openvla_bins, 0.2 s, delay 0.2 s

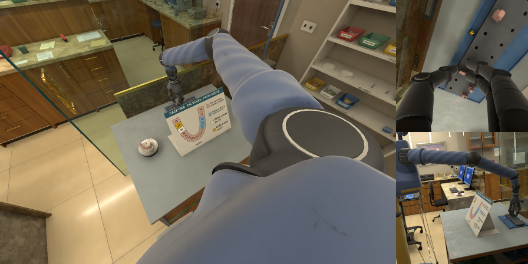R -172 -238 1208, 2 65 76, 84 40 -37, 17, tips 0 -21 177, 15 18 178, -15 19 178. Base. Head -45 52. Camera 1733, 0 -61 -79

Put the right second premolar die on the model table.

128 128 128 128 128 128 7 128 130 128 128 127 128 128 126 128 128 128 128 128 128
